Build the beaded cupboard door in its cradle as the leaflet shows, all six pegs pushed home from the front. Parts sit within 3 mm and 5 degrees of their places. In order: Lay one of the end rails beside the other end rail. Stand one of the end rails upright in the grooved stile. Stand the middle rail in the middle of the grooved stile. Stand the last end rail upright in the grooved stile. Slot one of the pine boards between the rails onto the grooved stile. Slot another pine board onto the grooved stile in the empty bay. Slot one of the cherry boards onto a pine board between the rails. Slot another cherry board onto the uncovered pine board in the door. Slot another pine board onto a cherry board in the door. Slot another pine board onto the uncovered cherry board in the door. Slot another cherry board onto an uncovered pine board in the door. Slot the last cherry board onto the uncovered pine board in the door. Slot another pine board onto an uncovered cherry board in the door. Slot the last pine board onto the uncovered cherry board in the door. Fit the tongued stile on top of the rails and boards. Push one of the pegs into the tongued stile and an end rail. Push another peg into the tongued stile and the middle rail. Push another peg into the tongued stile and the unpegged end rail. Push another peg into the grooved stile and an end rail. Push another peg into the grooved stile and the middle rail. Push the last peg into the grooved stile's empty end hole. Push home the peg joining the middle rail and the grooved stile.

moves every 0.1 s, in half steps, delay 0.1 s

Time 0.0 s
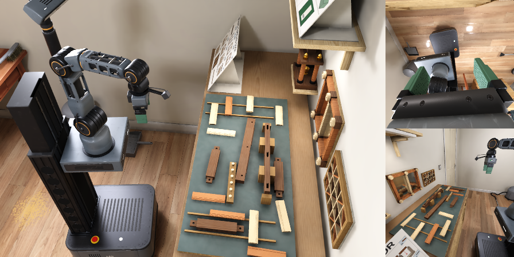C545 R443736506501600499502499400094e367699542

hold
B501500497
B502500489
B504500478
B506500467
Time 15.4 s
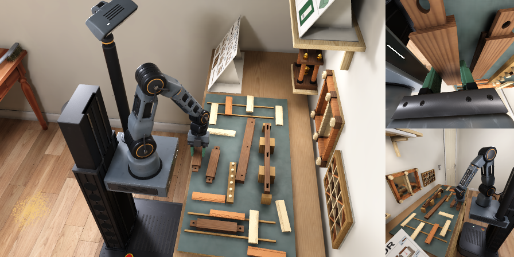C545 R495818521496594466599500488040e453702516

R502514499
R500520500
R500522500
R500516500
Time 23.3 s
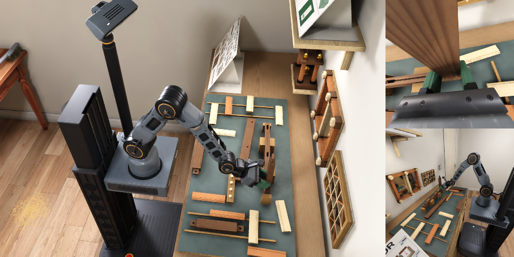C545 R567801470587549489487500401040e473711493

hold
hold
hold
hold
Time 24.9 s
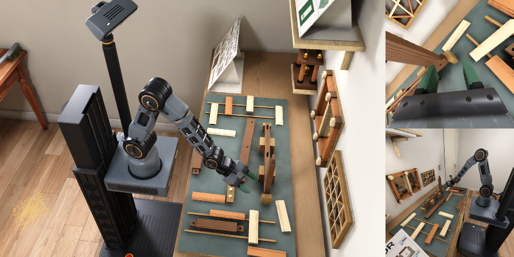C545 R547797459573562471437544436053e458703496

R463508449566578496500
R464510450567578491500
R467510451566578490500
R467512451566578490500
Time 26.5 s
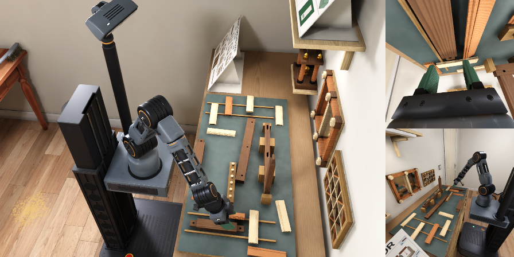C545 R527809430550587493513500599053e459709479

R500518500
R500530500
R499536498500502500500
R499536498
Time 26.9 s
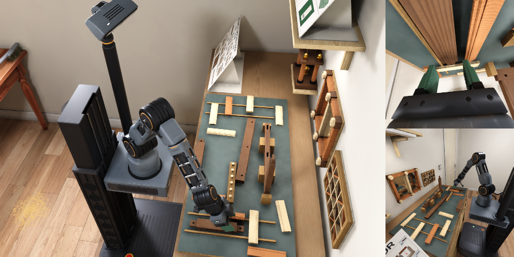C545 R527815429550587493513500599053e462711476

R500530500
R498520501
R500512500498500501478
hold
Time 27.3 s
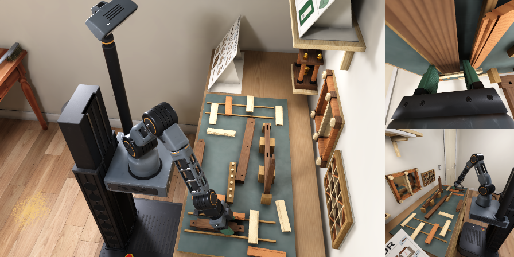C545 R527820429549587493513501599053e464713474

hold
hold
hold
hold
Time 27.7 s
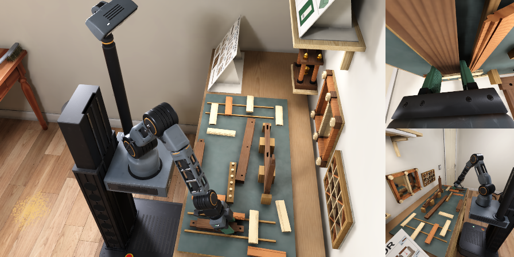C545 R527821429549587492513501599040e464713474

R500498500
R500492500
R501480502499500498500
R502460510493494499500
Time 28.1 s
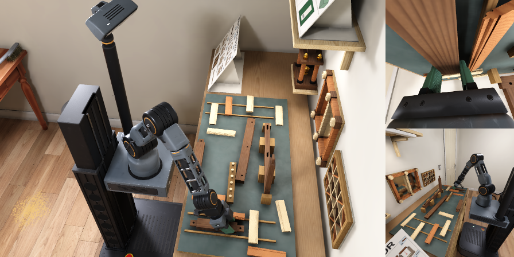C545 R527819429550586492514501599039e463712475

R507442519484482499500
R517434541467462500500
R524436562453444502500
R531446576443430506500
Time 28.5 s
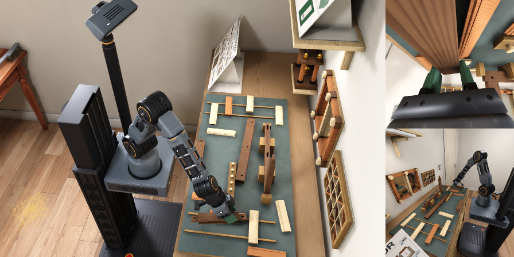C545 R530805438553584485486525596039e457705486

R534460583440424508500
R536468587437422507500
R536470589437422507500
R538474588437424507500
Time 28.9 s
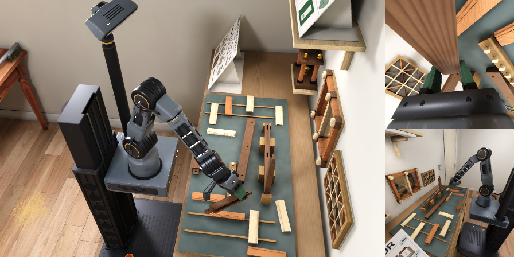C545 R538797457558578479438560550039e452702497

R539476590436424505500
R542478591435424503500
R543478595435424503500
R546480595433426502500
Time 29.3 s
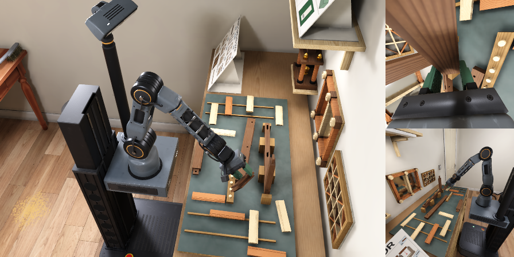C545 R547793478569569479428564475039e451701502

R549482596429430499500
R551484597428432498500
R557490595428432496500
R565498589431438494500
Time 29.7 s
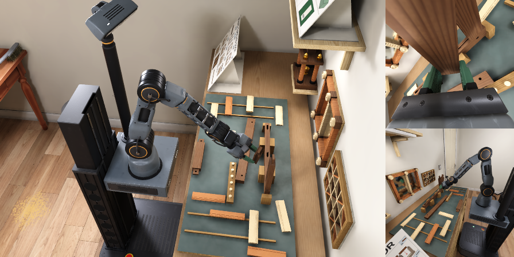C545 R559789499580558483458532415039e457702507

R568506581438448495500
R556512556456466496500
R540514530476482496500
R522508510490492498500
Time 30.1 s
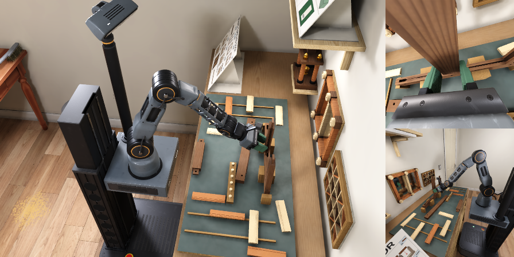C545 R571792512586550487485500401039e468707511

R508502503
R500500500
hold
R499502498
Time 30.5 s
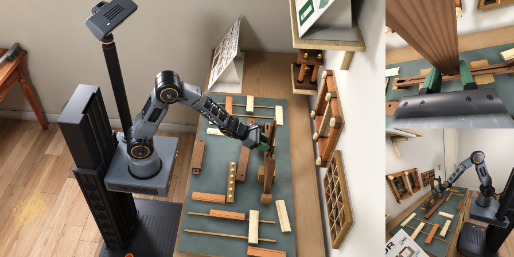C545 R572792513586549488486499401039e469707511

R499504498
R499506498
R499510498
R499514498499498498500
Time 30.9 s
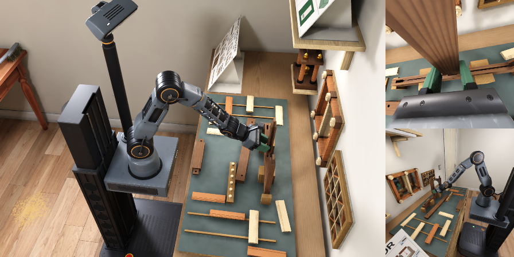C545 R572793512586550488486500401039e470708511

R500514500
R500514500500500500500
R499516498
hold
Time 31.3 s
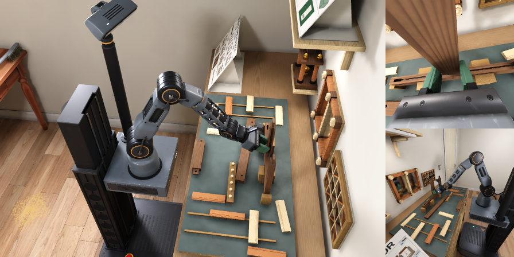C545 R571794512587547488487500401039e471709511

R502518499
hold
hold
R503512497
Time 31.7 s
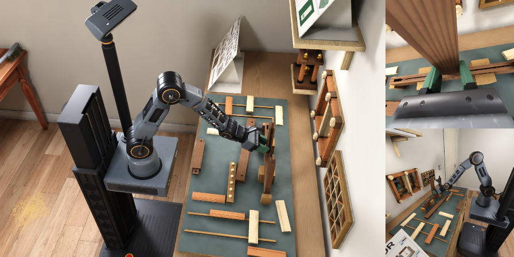C545 R571795513587547488487499401039e471709511

R503508497
R501498497
R501490497
R501484497
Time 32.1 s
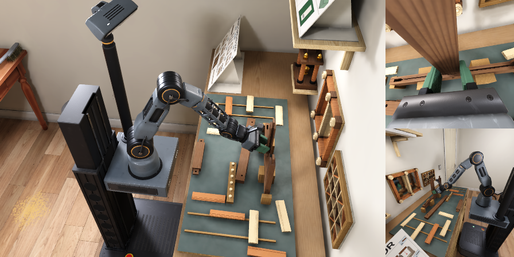C545 R572794512586549488487499401039e470708511

R500484500
hold
hold
hold
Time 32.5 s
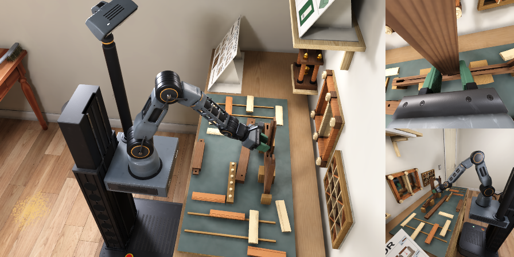C545 R572792512586549488487499401039e469707511

R500502500
R500506500
R500510500
R500514500
R500514500
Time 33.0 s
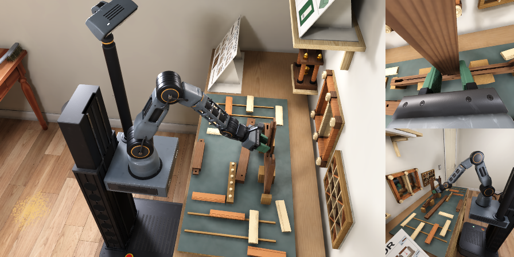C545 R572794512586549488487499401039e470708511

R500512500
R500514500
R500516500
hold
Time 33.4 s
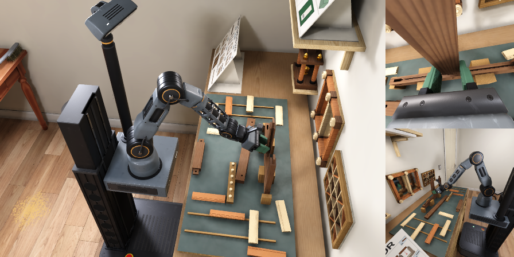C545 R571795512587548488487500401039e471709511

hold
hold
R502514499500500504500
hold
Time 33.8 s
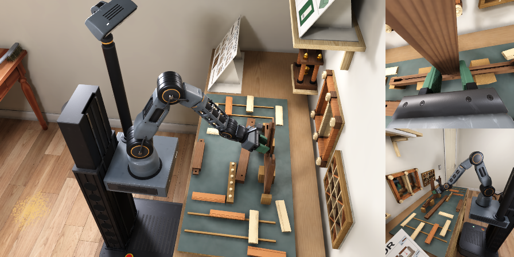C545 R571795513587547488487499401039e471709511

R502510499
R502506499
R502496499
R502488499
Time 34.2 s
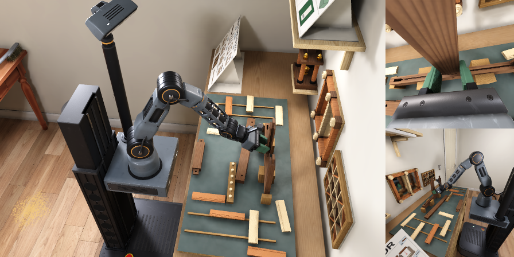C545 R572795512586549488487499401039e470708511

R500482500
R499486498
R500494500
R500498500
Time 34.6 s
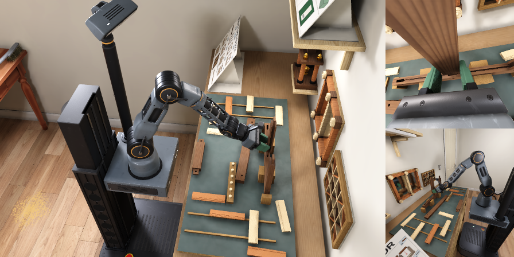C545 R572792512586549488487499401039e469707511

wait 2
R500502500
R502506499
R502512499
R502514499
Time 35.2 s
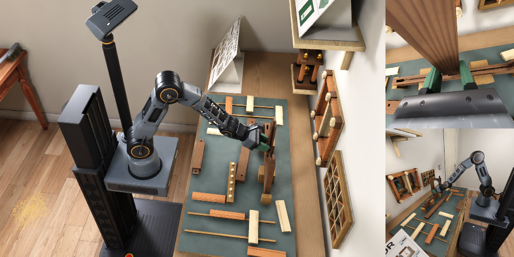C545 R572793512586549488487499401039e470708511

R500514500
R500512500
R500514500
R502516499
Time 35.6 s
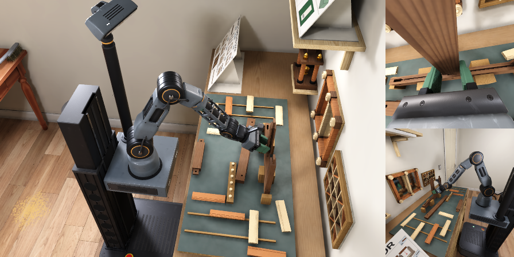C545 R572794512587548488487499401039e471709511

hold
hold
hold
R502512499
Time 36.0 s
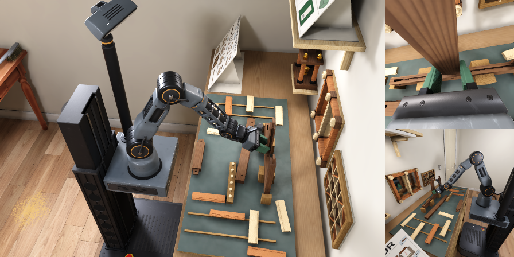C545 R572794512587548488487499401039e471709511

R502506499
R502496499
R502488499
R502482499
